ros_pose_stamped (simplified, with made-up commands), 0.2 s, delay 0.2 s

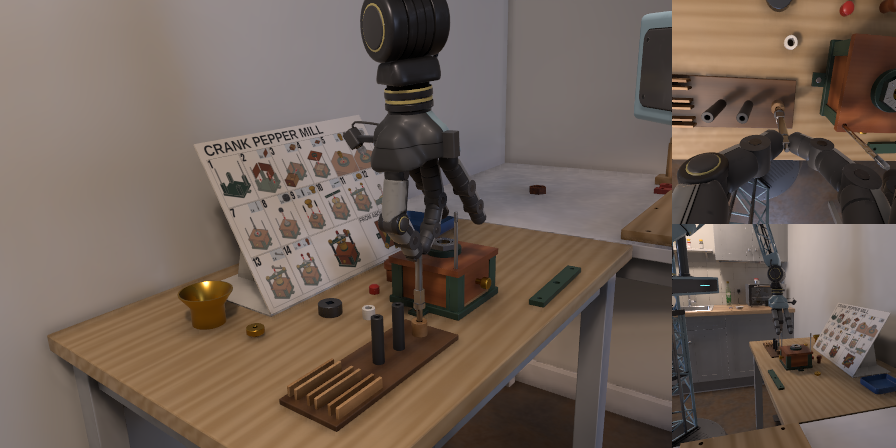R 445 369 965, 6 -5 -100, 75 -66 8, 1, tips 0 -12 175, 30 113 166, 0 12 177, -30 113 166. Base. Camera -302 478 1212, 96 0 -28, -2 -100 -6
pose: {position: {x: 0.4451, y: 0.3692, z: 0.9646}, orientation: {x: 0.911, y: 0.410, z: 0.018, w: 0.034}}
gripper: {position: 0.0008}
thumb: {thumb_x: 0.0000, thumb_y: -0.0117, thumb_z: 0.1751}
index: {index_x: 0.0303, index_y: 0.1128, index_z: 0.1665}
middle: {middle_x: 0.0000, middle_y: 0.0124, middle_z: 0.1773}
ring: {ring_x: -0.0303, ring_y: 0.1133, ring_z: 0.1663}
base: {forward: 0.0000, left: 0.0000, turn_left: 0.000}

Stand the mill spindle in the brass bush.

pose: {position: {x: 0.4959, y: 0.3464, z: 1.0278}, orientation: {x: 0.913, y: 0.406, z: 0.018, w: 0.035}}
gripper: {position: 0.0000}
thumb: {thumb_x: 0.0000, thumb_y: 0.0030, thumb_z: 0.1681}
index: {index_x: 0.0303, index_y: 0.0997, index_z: 0.1746}
middle: {middle_x: 0.0000, middle_y: -0.0123, middle_z: 0.1653}
ring: {ring_x: -0.0303, ring_y: 0.1067, ring_z: 0.1711}
base: {forward: 0.0002, left: 0.0000, turn_left: 0.000}
